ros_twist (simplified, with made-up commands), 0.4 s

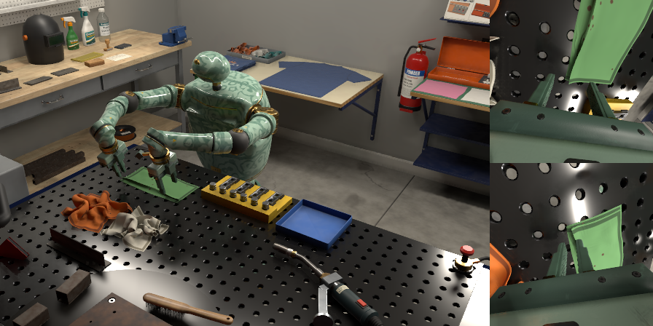R 620 -106 55, -31 -2 -95, -95 -4 31, 18. L 606 140 74, -23 -1 -97, -97 -6 23, 59. Base. Camera 1752 1324 1026, -71 -52 -47, -59 80 1

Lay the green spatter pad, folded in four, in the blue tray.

right_twist: {linear: {x: -0.004, y: -0.036, z: 0.067}, angular: {x: 0.04, y: -0.29, z: 0.16}}
right_gripper: {position: 0.050}
left_twist: {linear: {x: -0.025, y: -0.040, z: 0.029}, angular: {x: 0.06, y: -0.15, z: 0.55}}
left_gripper: {position: 0.060}
cmd_vel: {linear: {x: 0.000, y: 0.000}, angular: {z: 0.000}}
